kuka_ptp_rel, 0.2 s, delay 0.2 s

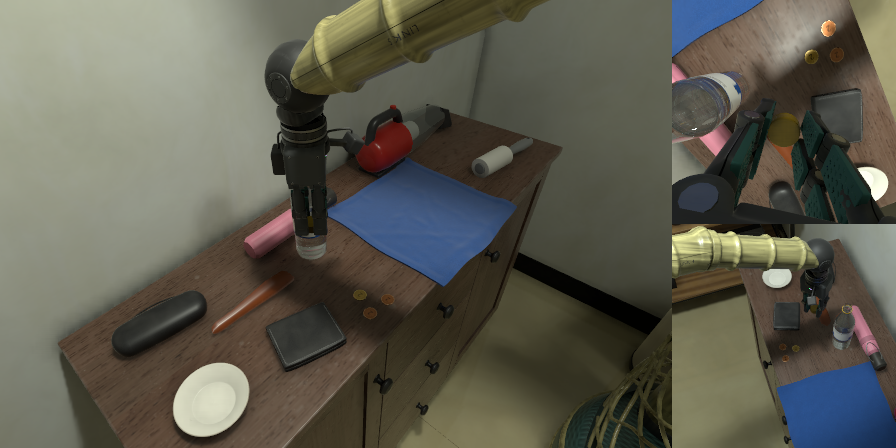R joints 140 12 -65 97 -143 59 -34, 485 -786 170, 0 -1 -100, 74 67 -1, 28. Torso joints 493. Camera 821 -407 587, -55 -53 -65, -67 74 -3

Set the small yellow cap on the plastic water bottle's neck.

PTP_REL {A1 0.54, A2 0.58, A3 -3.66, A4 -2.99, A5 -0.09, A6 3.87, A7 -18.34}
GRIP(18.5)
